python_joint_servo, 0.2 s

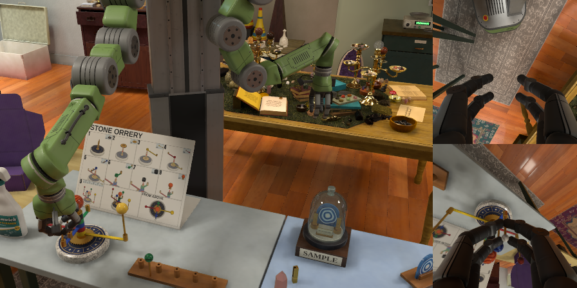R joints 21 28 39 11 30 -122 103, 482 -407 154, -40 -7 -91, 14 -99 1, 0, tips 18 -8 145, 18 5 143, -18 11 146, -18 -11 146. L joints 102 -35 53 91 126 141 13, 22 479 195, 0 0 -100, -98 18 0, 40, tips 18 28 147, 18 -28 147, -18 -28 147, -18 28 146. Torso joints 804. Base. Camera 1429 -201 847, -87 18 -46, 20 98 0
right.servo_j([0.367, 0.489, 0.678, 0.185, 0.523, -2.124, 1.801])
right.gripper.move(0.000)
right.move_thumb(0.018, -0.008, 0.145)
right.move_index(0.018, 0.005, 0.143)
right.move_middle(-0.018, 0.011, 0.146)
right.move_ring(-0.018, -0.011, 0.146)
left.servo_j([1.777, -0.617, 0.925, 1.597, 2.194, 2.453, 0.232])
left.gripper.move(0.040)
left.move_thumb(0.018, 0.028, 0.147)
left.move_index(0.018, -0.028, 0.147)
left.move_middle(-0.018, -0.028, 0.147)
left.move_ring(-0.018, 0.028, 0.146)
torso.move(0.804)
base.move(0.000, 0.000, 0.000)

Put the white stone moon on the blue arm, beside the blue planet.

right.servo_j([0.367, 0.493, 0.672, 0.185, 0.521, -2.121, 1.799])
right.gripper.move(0.001)
right.move_thumb(0.018, -0.011, 0.146)
right.move_index(0.018, 0.009, 0.144)
right.move_middle(-0.018, 0.008, 0.145)
right.move_ring(-0.018, -0.009, 0.145)
left.servo_j([1.776, -0.617, 0.925, 1.597, 2.193, 2.453, 0.232])
left.move_index(0.018, -0.028, 0.146)
left.move_middle(-0.018, -0.028, 0.146)
